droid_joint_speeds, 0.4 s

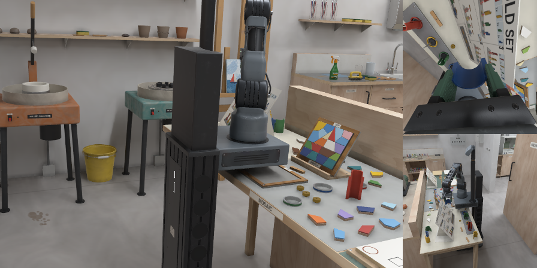R joints -63 15 93 0 72 -12, 261 400 1178, -1 0 -100, 97 -25 -1, 55. Torso joints 583. Base. Camera -712 -1403 1426, 37 89 -27, 93 -37 5

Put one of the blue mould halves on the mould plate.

[-0.37, -0.14, 0.34, 0.00, -0.20, -0.61, 0.53, 0.000, 0.000, 0.000, 0.000]
